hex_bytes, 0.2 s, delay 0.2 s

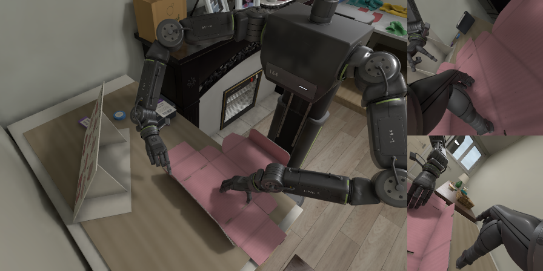R -116 692 490, 23 85 -48, 37 -53 -76, 59, tips 13 -10 103, 13 85 105, 5 36 62, -8 34 56, -18 33 50. L 134 803 453, -11 98 -14, 83 2 -56, 81, tips 13 10 102, 18 -90 104, 4 -90 105, -10 -90 103, -24 -88 86. Base. Camera 824, 1 73 68, 100 -2 0

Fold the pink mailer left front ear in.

81C7578E77FF8087F56AB8018588178047C181A8008007F48007FF7E9800800800800800800800800800000800800800800800800800800800800800800800800800800800800
